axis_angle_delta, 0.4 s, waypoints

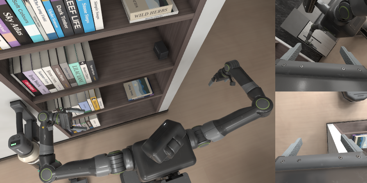R 397 -562 1080, 0 0 -100, 0 100 0, 110. L 345 347 1224, -39 -92 6, -53 17 -83, 110. Camera -32 215 2300, 39 -17 -91, -30 -95 5

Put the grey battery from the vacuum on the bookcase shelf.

right position: 0.0 0.0 0.0; rotation: -0.35 -0.94 -0.03 0.1
left position: 1.8 2.8 -1.8; rotation: -0.86 0.50 -0.05 25.5
